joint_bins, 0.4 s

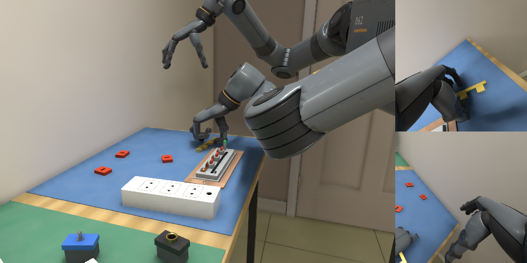R joints 24 60 -3 129 54 -97 41, 533 -289 228, 0 0 -100, 100 0 0, 96, tips 17 -13 122, 29 106 123, 6 107 125, -18 107 121. L joints 59 9 -80 97 20 -87 87, 459 -191 6, 0 -1 -100, -98 20 -1, 19, tips 18 -22 108, 26 -71 109, 6 -44 75, -13 -40 67. Torso joints 586. Base. Camera 425 622 296, 8 -95 -30, -100 -8 -1

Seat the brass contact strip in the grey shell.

128 128 128 128 128 128 128 255 128 128 128 128 128 128 128 128 128 128 128 128 127 128 127 127 127 130 129 41 128 125 127 128 130 128 128 128 128 128 128 128 128 128 128 128
